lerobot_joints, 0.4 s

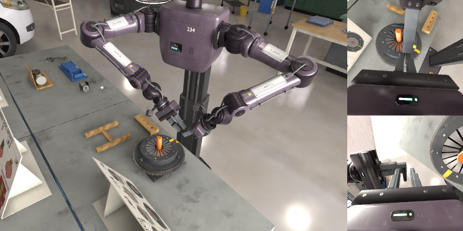R joints 88 26 -121 114 -14 -6 -13, 356 119 239, 1 74 -67, -1 -67 -74, 26. L joints 61 76 -89 120 -43 14 39, 359 149 221, 0 -67 -74, -100 0 0, 6. Torso joints 885. Base. Camera 1138 446 951, -72 -34 -61, -46 89 5
{"right_j1.pos": 88.4, "right_j2.pos": 26.3, "right_j3.pos": -120.7, "right_j4.pos": 114.2, "right_j5.pos": -13.5, "right_j6.pos": -6.1, "right_j7.pos": -13.1, "right_grip.pos": 23, "left_j1.pos": 60.9, "left_j2.pos": 75.9, "left_j3.pos": -88.5, "left_j4.pos": 120.3, "left_j5.pos": -42.8, "left_j6.pos": 13.9, "left_j7.pos": 39.1, "left_grip.pos": 5, "t1.pos": 884.7, "forward.pos": 0.0, "left.pos": 0.0, "turn_left.pos": 0.0}

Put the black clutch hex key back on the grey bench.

{"right_j1.pos": 89.7, "right_j2.pos": 28.4, "right_j3.pos": -120.6, "right_j4.pos": 115.9, "right_j5.pos": -14.2, "right_j6.pos": -5.4, "right_j7.pos": -13.1, "right_grip.pos": 23, "left_j1.pos": 60.9, "left_j2.pos": 76.0, "left_j3.pos": -88.5, "left_j4.pos": 120.3, "left_j5.pos": -42.8, "left_j6.pos": 13.8, "left_j7.pos": 39.2, "left_grip.pos": 0, "t1.pos": 884.7, "forward.pos": 0.0, "left.pos": 0.2, "turn_left.pos": 0.0}
